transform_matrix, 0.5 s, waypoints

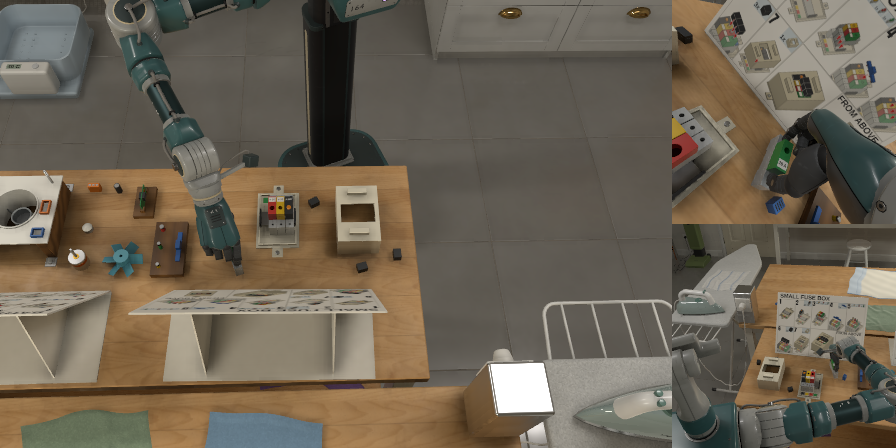R 497 -474 52, 0 0 -100, 100 -3 0, 33, tips 15 14 125, 15 79 126, 6 44 74, -10 40 66, -22 39 59. Base. Camera 1096 -512 1172, -44 21 -87, 38 92 2
matrix: 0.030 1.000 -0.005 0.497 1.000 -0.030 0.000 -0.474 0.000 -0.005 -1.000 0.052; gripper: 0.033; thumb: 0.015 0.014 0.125; index: 0.015 0.079 0.126; middle: 0.006 0.044 0.074; ring: -0.010 0.040 0.066; little: -0.022 0.039 0.059
base: 0.000 0.000 0.000

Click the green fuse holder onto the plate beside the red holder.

matrix: 0.030 1.000 -0.004 0.498 1.000 -0.030 0.000 -0.474 0.000 -0.004 -1.000 0.062; gripper: 0.012; thumb: 0.015 0.020 0.125; index: 0.015 0.069 0.126; ring: -0.010 0.041 0.064; little: -0.021 0.039 0.060
